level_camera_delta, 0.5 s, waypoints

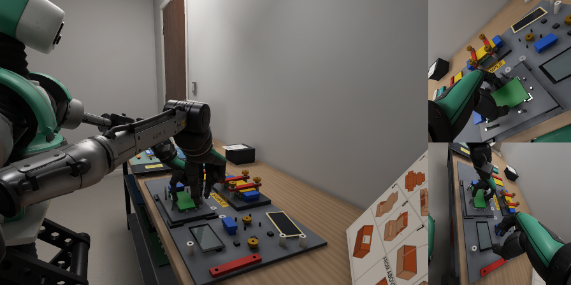R -30 250 536, 1 100 1, 27 -1 96, 25, tips 15 27 124, 24 67 126, 6 67 125, -10 40 66, -22 39 60. L -90 356 752, -8 100 -6, -91 -9 -40, 45, tips 15 -16 124, 24 -77 125, 6 -77 125, -10 -43 56, -22 -42 51. Base. Camera 400, 0 23 97, 100 -1 0

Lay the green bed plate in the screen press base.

R500500500500500500501t500500500i500500500m500500500r500500499l500500500 L500501500499500500509t500506500i500497500m500497500r500500500l501500500 B500500500
